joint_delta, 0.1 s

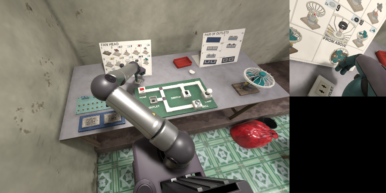R joints -45 69 -56 84 55 24 11, 676 58 896, 0 0 -100, 86 -51 0, 71, tips 15 4 124, 24 90 125, 6 90 125, -10 40 66, -22 39 59. Torso joints 734. Base. Camera 12 141 1607, 54 -11 -84, -20 -98 0

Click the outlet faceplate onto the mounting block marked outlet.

R516532531487513466500499t500500500i500500500m500500500r500500500l500500500 B500500500
